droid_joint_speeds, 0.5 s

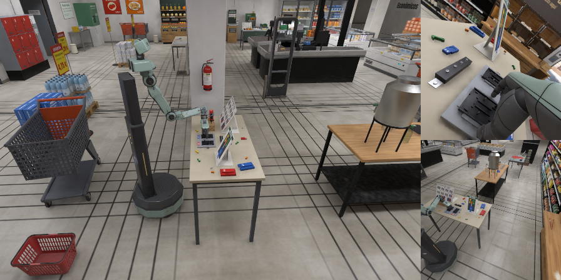R joints 13 17 82 -37 -105 96, 530 -234 896, 1 0 -100, -45 -89 -1, 53, tips 19 7 149, 19 106 150, 8 53 89, -13 49 78. Torso joints 774. Base. Camera -515 -2089 2133, 43 74 -52, 86 -51 0

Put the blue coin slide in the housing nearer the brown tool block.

[0.00, -0.01, 0.13, -0.02, -0.07, -0.12, 0.59, 0.000, 0.008, 0.000, 0.000, -0.012, 0.000, 0.000, 0.000, 0.000, 0.000, -0.002, 0.002, 0.000, 0.000, 0.000, 0.000]
